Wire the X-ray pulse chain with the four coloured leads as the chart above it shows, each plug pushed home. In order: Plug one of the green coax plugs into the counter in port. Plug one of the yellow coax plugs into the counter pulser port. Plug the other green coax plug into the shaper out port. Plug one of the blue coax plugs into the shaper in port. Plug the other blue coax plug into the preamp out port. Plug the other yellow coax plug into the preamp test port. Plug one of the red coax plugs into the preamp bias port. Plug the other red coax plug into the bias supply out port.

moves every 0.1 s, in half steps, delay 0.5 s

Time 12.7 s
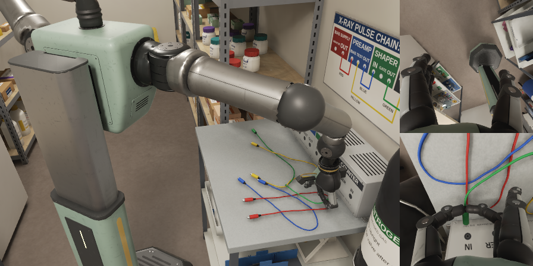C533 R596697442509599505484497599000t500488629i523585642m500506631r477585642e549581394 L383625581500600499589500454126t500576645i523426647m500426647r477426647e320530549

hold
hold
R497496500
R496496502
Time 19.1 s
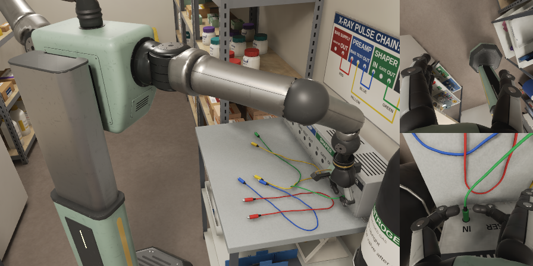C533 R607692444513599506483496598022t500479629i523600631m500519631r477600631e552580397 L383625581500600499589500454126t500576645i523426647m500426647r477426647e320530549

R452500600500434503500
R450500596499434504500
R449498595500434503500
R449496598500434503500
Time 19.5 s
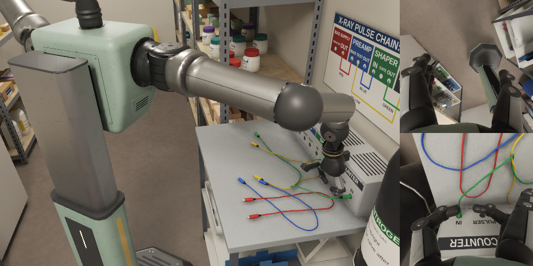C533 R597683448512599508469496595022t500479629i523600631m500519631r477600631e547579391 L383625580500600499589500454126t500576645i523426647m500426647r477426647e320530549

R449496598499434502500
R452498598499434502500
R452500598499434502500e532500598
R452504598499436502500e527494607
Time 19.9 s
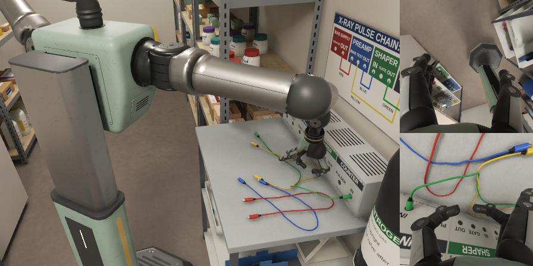C533 R587684470505599512427496569022t500479629i523600631m500519631r477600631e555579402 L383625581500600499589500454126t500576645i523426647m500426647r477426647e320530549

R451508599499434502500
R453516593497434500500
R453522593497436500500
R453524593500438500500
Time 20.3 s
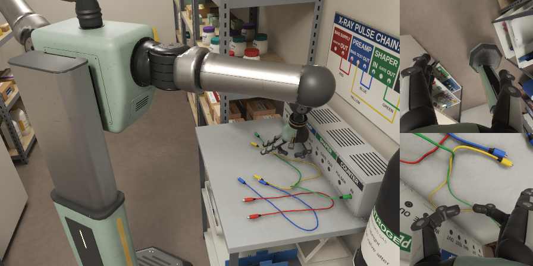C533 R576683492498599511403495525022t500479629i523600631m500519631r477600631e562580419 L383625581500600499589500454126t500576645i523426647m500426647r477426647e320530549

R457522588500440500500
R463518571500450500500
R474512548500466500500
R488506524500484500500
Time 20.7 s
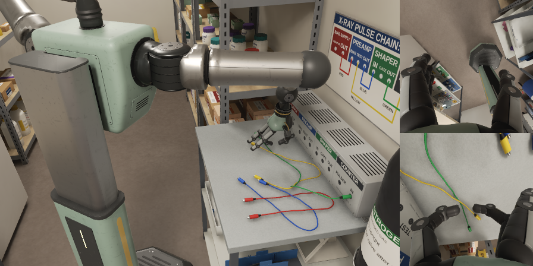C533 R566686513492599507403494476022t500479629i523600631m500519631r477600631e567580443 L383625581500600499589500454126t500576645i523426647m500426647r477426647e319530548

R495500506
R500498497501500498500
hold
R500498500500500500500
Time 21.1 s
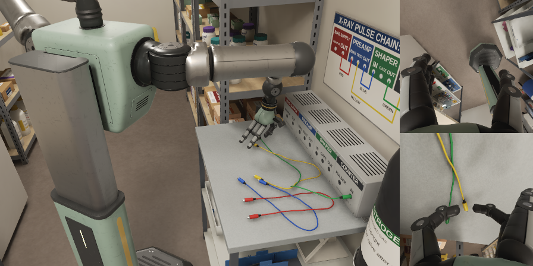C533 R557691532490599501423493437022t500479629i523600631m500519631r477600631e564582467 L383625581500600499589500454126t500576645i523426647m500426647r477426647e319530548

R498498499
R498502499
R498518499500498500500
R498536499
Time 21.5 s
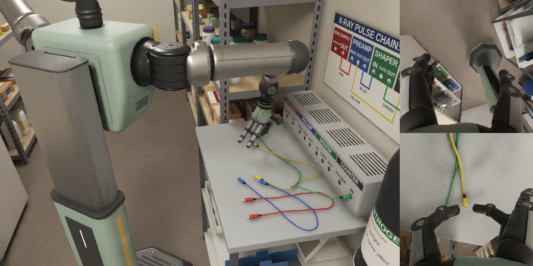C533 R555692536490600500428493431022t500479629i523600631m500519631r477600631e563583471 L383625581500600499589500454126t500576645i523426647m500426647r477426647e319530548

R498550499500498500500
R498554499500498500500
R498544499
R500530497
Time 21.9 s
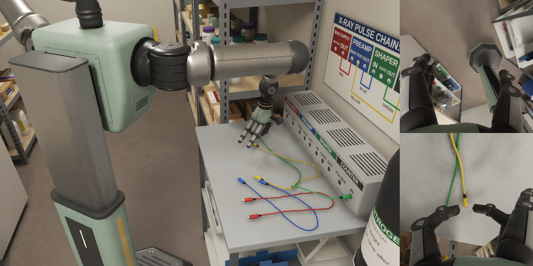C533 R555692536490600500428493431022t500479629i523600631m500519631r477600631e563583471 L383625581500600499589500454126t500576645i523426647m500426647r477426647e319530548

R500512497
hold
hold
Rt500499501
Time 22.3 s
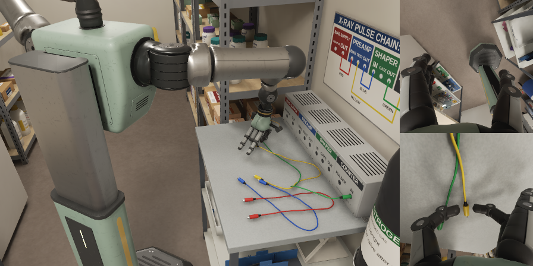C533 R555702536490599500429493430022t500479629i523600631m500519631r477600631e561588475 L383625581500600499589500454126t500576645i523426647m500426647r477426647e319530548

Rt500501501i500502498m500498500r500502498
R497500497t500504501m500495500
R496496499
Rt500504500m500495500
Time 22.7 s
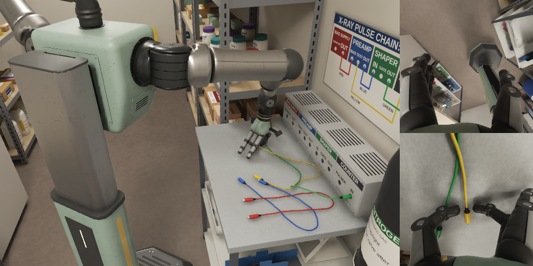C533 R555706536490600500429493430021t500480628i523600631m500519631r477600631e560590475 L382625581500600499589500454126t500576645i523426647m500426647r477426647e319530548

Rt500504500m500495500
Rt500504500m500495500
Rm500495500
Rt500504500m500495500
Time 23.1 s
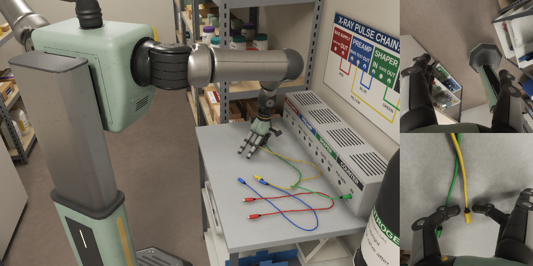C533 R555706536490600500429493430016t500482629i523600632m500515631r477600632e560590476 L383625581500600499589500454126t500576645i523426647m500426647r477426647e319530548

Rt500504500m500495500
Rt500504500m500495500
Rt500501498m500497498
Rt500504497i500501499m500494496r500501499
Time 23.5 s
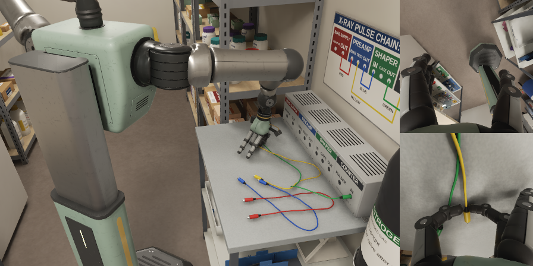C533 R555705536490600500429493430007t500486629i523600632m500510631r477600632e560590476 L383625581500600499589500454126t500576645i523426647m500426647r477426647e319530548

R498498499t500506496i500497502m500490494r500497502
R498486499i500494505m500491495r500494505e500490503
R498470499t500504498m500494497e503478500
R502450494500504500500i500499500r500499500
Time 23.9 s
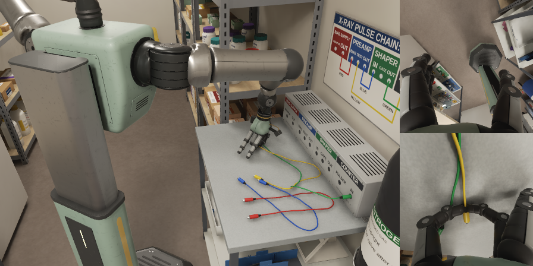C533 R555705536490599500429493430002t500488630i523600632m500507632r477600632e560590476 L383625581500600499589500454126t500576645i523426647m500426647r477426647e319530548

R507436482500512500500i500501499
R522446451500538500500
R534466420501562498500
R541476405503574500500
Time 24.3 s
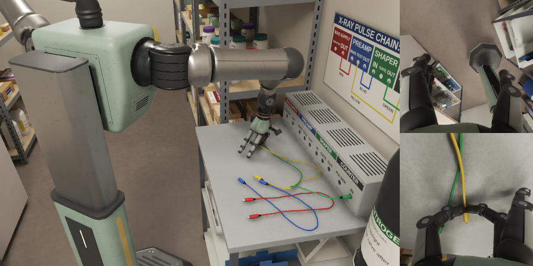C533 R555703536490599500429493430000t500488629i523593637m500506631r477593637e561588475 L383625581500600499589500454126t500576645i523426647m500426647r477426647e319530548

R541478402503576500500
R540484406500574500500
R540488409500574500500
R540494406501576498500
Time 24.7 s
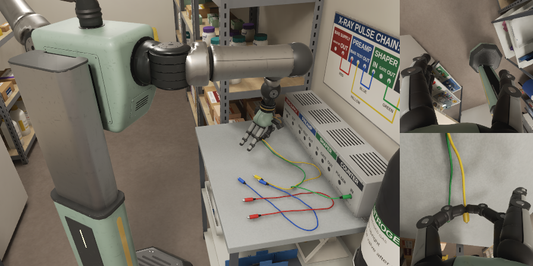C533 R559692527491600503413494451000t500488629i523591639m500506631r477589640e565583460 L382625581500600499589500454126t500576645i523426647m500426647r477426647e319530548

R540496406501576498500
R540498406498576499500
R541500405498576499500
R541500405500576497500
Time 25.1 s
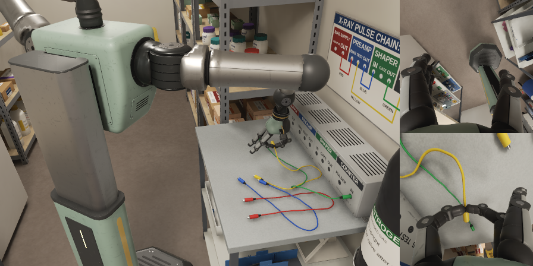C533 R567689509494599508400494499000t500488629i523591639m500506631r477589640e566582441 L383625581500600499589500454126t500576645i523426647m500426647r477426647e319530548

R541500407500574497500
R541500407500574497500
R542502410500572497500e472498452
R545516428498558499500
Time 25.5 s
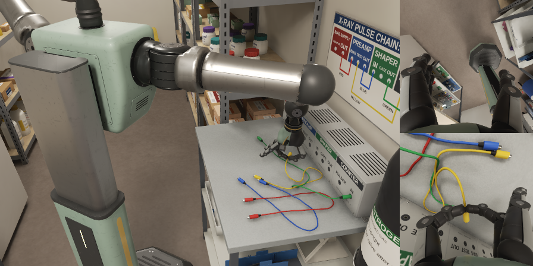C533 R576688488500600510416495554000t500488629i523591639m500506631r477589640e562581420 L383625581500600499589500454126t500576645i523426647m500426647r477426647e319530548

R548528457498540499500
R544532481498522499500
R531528500
R517518501
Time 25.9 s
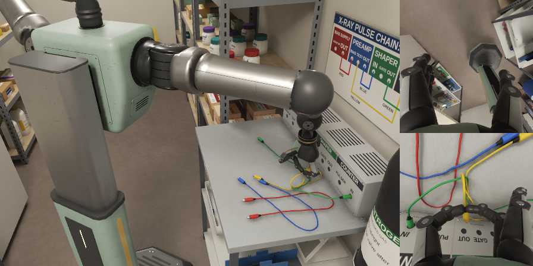C533 R587689465508599507465496593000t500488629i523591639m500506631r477589640e555579402 L383625581500600499589500454126t500576645i523426647m500426647r477426647e319530548

R506506499i500502498m500493496r500504497
hold
Rt500505497i500501500m500491495r500502499
Ri500501500r500501499
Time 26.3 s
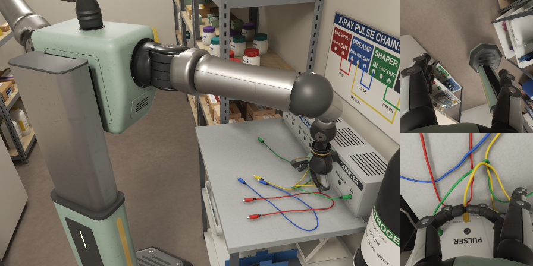C533 R596696460509599505483497599000t500488629i523591639m500506631r477589640e557580406 L383625581500600499589500454126t500576645i523426647m500426647r477426647e320530548

hold
R502496501i500499501r500499500
R513482503500500503500r500496502
R526470506r500494503
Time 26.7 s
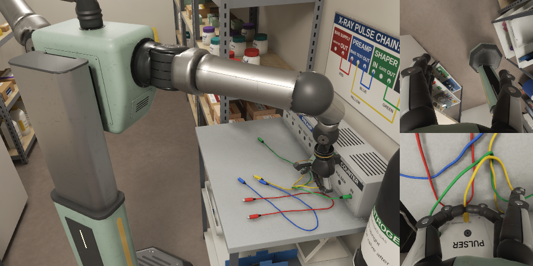C533 R597697460510599505483497598000t500488629i523589640m500506631r477589640e557580406 L383625581500600499589500454126t500576645i523426647m500426647r477426647e319530548

R526480506500500503500t500506497r500493504
R516498503
R510504500r500495503
R508504499
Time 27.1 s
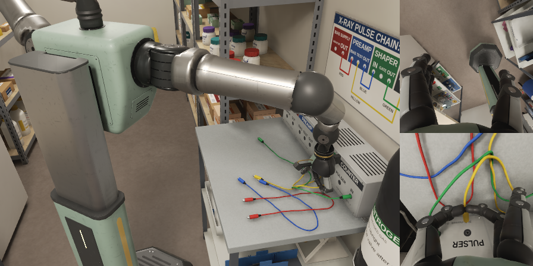C533 R599695460509599505483497598000t500488629i523589640m500506631r477588640e557580407 L383625581500600499589500454126t500576645i523426647m500426647r477426647e320530548

R504502501
R504498501
R507496501501500493500
R510494500502500488500
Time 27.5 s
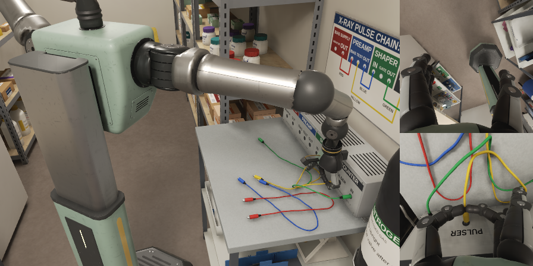C533 R603694461507600505483496598000t500488629i523589640m500506631r477582644e558581409 L383625581500600499589500454126t500576645i523426647m500426647r477426647e319530548

R512494502502500491500
R513494503
R516494505
R518492507
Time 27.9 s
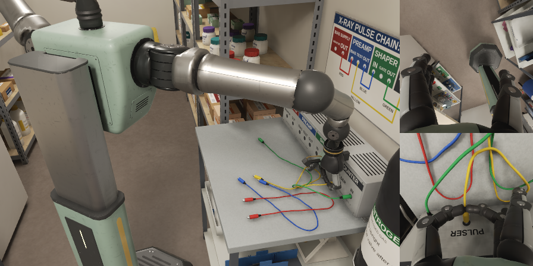C533 R604694461508600505483497598000t500488629i523589640m500506631r477579645e559581410 L383625581500600499589500454126t500576645i523426647m500426647r477426647e319530548

R519492505
R516494500
R513496500
R510498503
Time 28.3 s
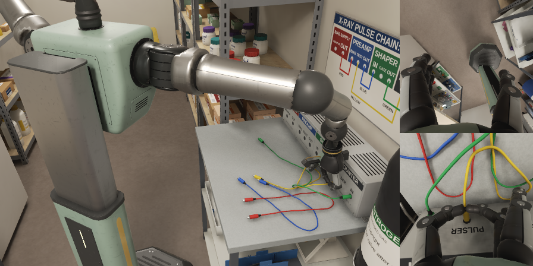C533 R605694461512599505483497598000t500488629i523589640m500506631r477579645e558581409 L382625581500600499589500454126t500576645i523426647m500426647r477426647e320530548

R505498504
R500498503
R496498499
R493498499
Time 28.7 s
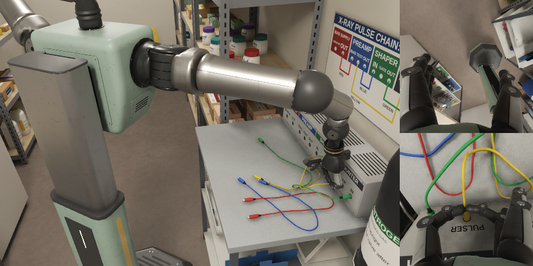C533 R606693461512599505482497598000t500489629i523589640m500507631r477579645e558581409 L383625581500600499589500454126t500576645i523426647m500426647r477426647e320530548

hold
hold
hold
Rt500505497i500501499m500492495r500503498
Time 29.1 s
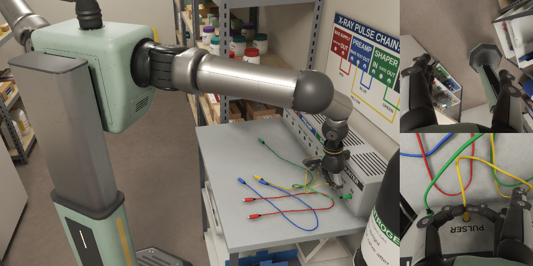C533 R606694461513599505483497598000t500488629i523589640m500506631r477579645e558581409 L383625581500600499589500454126t500576645i523426647m500426647r477426647e320530548

Rt500499498i500506495m500500497r500511494
Rt500493500i500510492m500509499r500520487
Rt500491501i500513490m500512500
Rt500491500m500512501r500513490
Rt500495500r500507494
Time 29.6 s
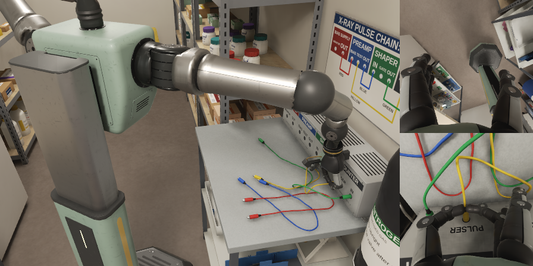C533 R606694461513599506483496598000t500488630i523589640m500506631r477580645e558580409 L383625581500600499589500454126t500576645i523426647m500426647r477426647e320530548

Rm500503500
hold
R498498499r500502498
hold
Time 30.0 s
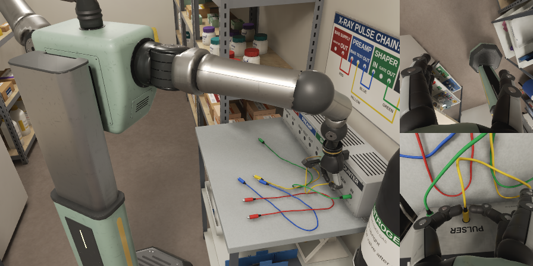C533 R605694461513599506483497598017t500481630i523601630m500516631r477599633e558580408 L383625581500600499589500454126t500576645i523426647m500426647r477426647e319530548

hold
R498498499
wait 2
R494490498
R487474497
R470458499500498500500
R452448505501492498500
R443454529500474500500
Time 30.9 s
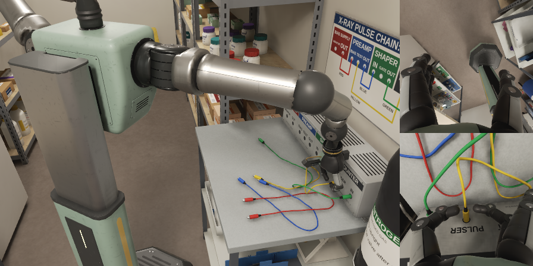C533 R605694461513599506483497598023t500479629i523603629m500519631r477601631e558580408 L383625581500600499589500454126t500576645i523426647m500426647r477426647e319530548

R448476564500452503500
R454492592500436503500
R455500600499430504500
R458500600499430504500
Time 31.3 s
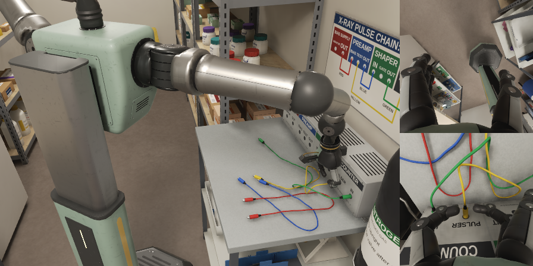C533 R601688461513599506481496598023t500479629i523603629m500519631r477601631e556579405 L383625581500600499589500454126t500576645i523426647m500426647r477426647e319530548

R456498598500430503500e531502576
R456496596500430503500e527496584 Le502492504
R455496597499428502500
R456500598499430502500
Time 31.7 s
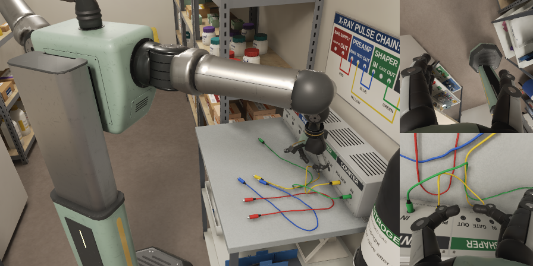C533 R589683479507599511440496580023t500479629i523603629m500519631r477601631e559580410 L383625581500600499589500454126t500576645i523426647m500426647r477426647e320530548

R456504598499432502500
R458510597499430502500e507502609
R459518593499432502500e501504617
R460522591499434502500e491506619
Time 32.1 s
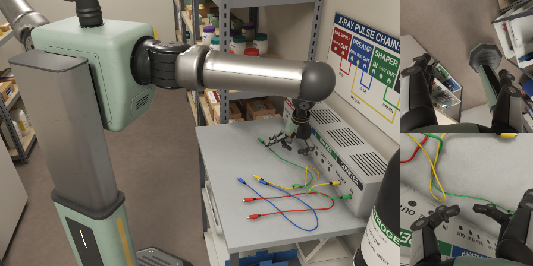C533 R581683498500599512411495544023t500479629i523603629m500519631r477601631e563580422 L383625581500600499589500454126t500576645i523426647m500426647r477426647e320529549

R458526590497434500500
R466522580498442499500
R474518561500456500500
R483510537500474500500
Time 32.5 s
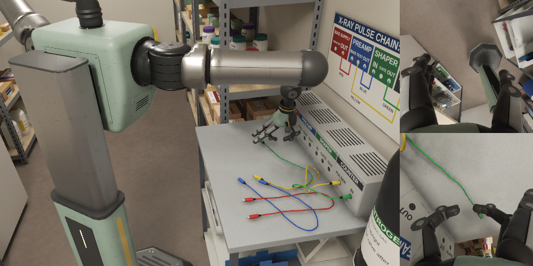C533 R572685520493599508400494493023t500479629i523603629m500519631r477601631e567581445 L383625581500600499589500454126t500576645i523426647m500426647r477426647e320530548

R491502511500490500500
hold
R501498496
hold
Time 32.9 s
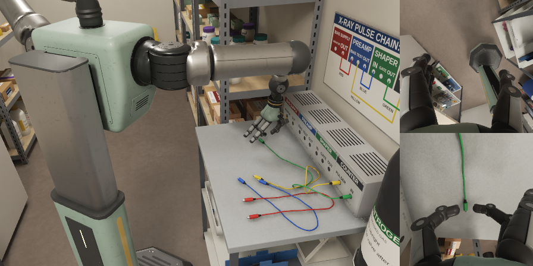C533 R564691538490599502414493449023t500479629i523603629m500519631r477601631e563583470 L383625581500600499589500454126t500576645i523426647m500426647r477426647e319530548

hold
R498500499
R500500497
R501500496
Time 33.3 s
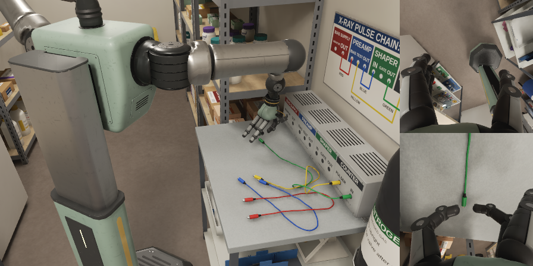C533 R562691541490599501418493443023t500479629i523603629m500519631r477601631e561583476 L383625581500600499589500454126t500576645i523426647m500426647r477426647e319530548

hold
hold
hold
R498508499500506500500
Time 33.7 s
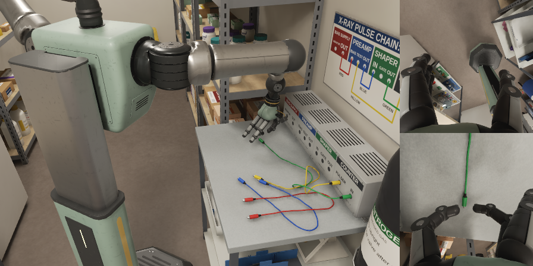C533 R563692542490599502418493443023t500479629i523603629m500519631r477601631e561583476 L383625581500600499589500454126t500576645i523426647m500426647r477426647e319530548

R497520497501512498500
R494532498501516498500
R496536499500518500500
R497540497500516500500
R497542497500512500500
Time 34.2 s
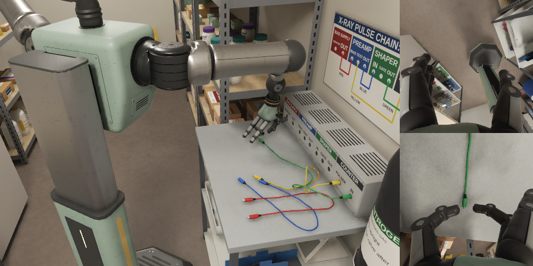C533 R563692541490599502418493443023t500479629i523603629m500519631r477601631e561584476 L383625581500600499589500454126t500576645i523426647m500426647r477426647e319530548

R498534499
R498522499
R498510499
hold
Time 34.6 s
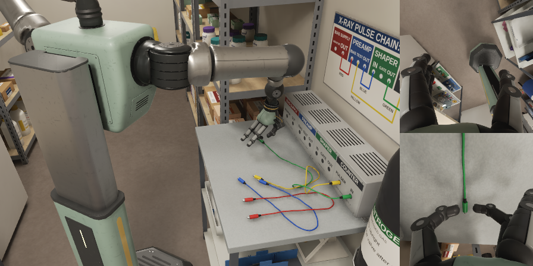C533 R562698541491600503412493453022t500479629i523603629m500519631r477601631e561588476 L383625581500600499589500454126t500576645i523426647m500426647r477426647e319530548

R497502497500500500500
hold
R497502497t500501501m500498500r500502498
R494500501t500504501m500495500
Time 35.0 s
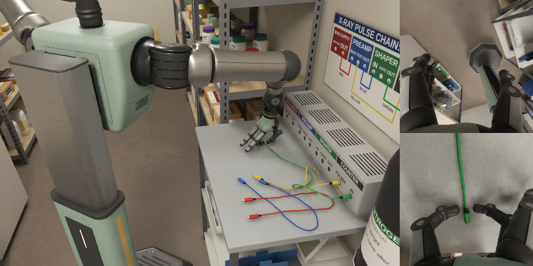C533 R562706541491600503410493457022t500479629i523603629m500519631r477601631e559592478 L383625581500600499589500454126t500576645i523426647m500426647r477426647e319530548

R495496503m500495500
R496496502t500504501m500495500r500502498
Rt500503501m500495500
Rt500503500m500495500
Rt500503500m500495500
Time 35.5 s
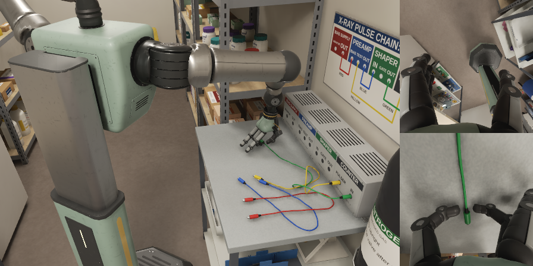C533 R562706541491600503410494458021t500480628i523603629m500519631r477601631e559592478 L383625581500600499589500454126t500576645i523426647m500426647r477426647e319530548

Rt500504500m500495500
Rt500504500m500495500
Rt500502500m500495500
Rt500501498m500497497r500502498
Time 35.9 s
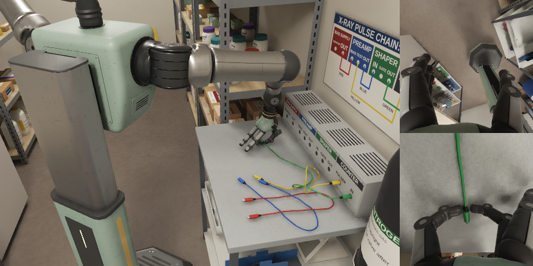C533 R562706542491600503410493458012t500484629i523603629m500513631r477600631e559592478 L383625581500600499589500454126t500576645i523426647m500426647r477426647e319530548

Rt500502497i500497503m500494495r500499501
R498498499t500504497i500493506m500493495r500495504
R498486499t500505497i500492506m500493496r500493506
R500470497i500493506r500493506
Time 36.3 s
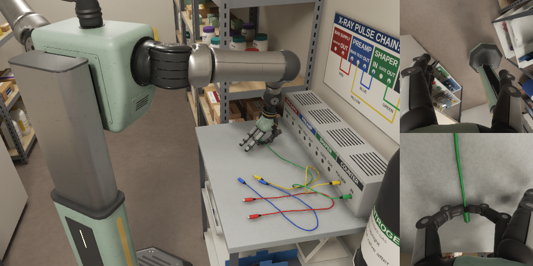C533 R562706542491600503410493457003t500487630i523603629m500508631r477600631e559592478 L383625581500600499589500454126t500576645i523426647m500426647r477426647e319530548

R502450494500504500500i500494505r500493505
R505438484500512500500i500493504
R515444456501536498500
R526460423501560498500e527480409
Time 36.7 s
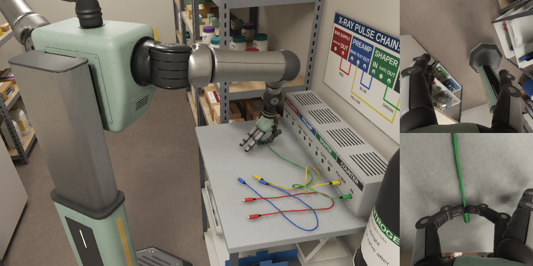C533 R561705542491600503410493457002t500487629i523599633m500506630r477597634e559592478 L383625581500600499589500454126t500576645i523426647m500426647r477426647e319530548

R533472408503570500500i500502499m500493496e523484398
R534476407503574500500
R534482407501576498500
R534490407500574500500
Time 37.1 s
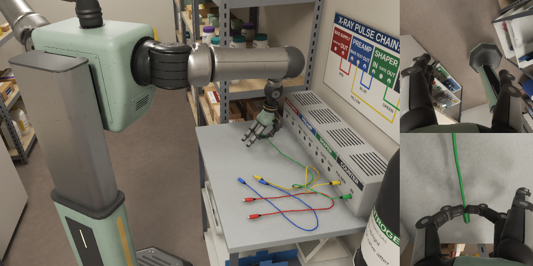C533 R562695540492600504407494464001t500487629i523589640m500506630r477587641e563586469 L383625581500600499589500454126t500576645i523426647m500426647r477426647e319530548

R533496408500574500500
R533498406498576499500
R534498407500574497500
R534500407500574497500
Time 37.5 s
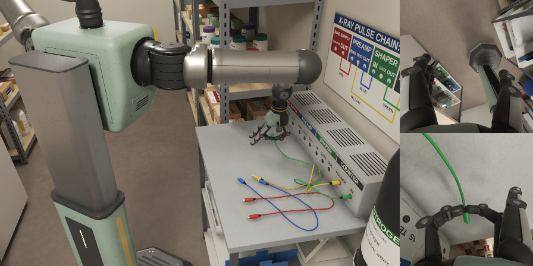C533 R570689521496599510402495517001t500488629i523587641m500506630r477586642e566583445 L383625581500600499589500454126t500576645i523426647m500426647r477426647e319530548

R534502407500574497500
R535504412500570497500
R541516433498556499500
R545528457498538499500
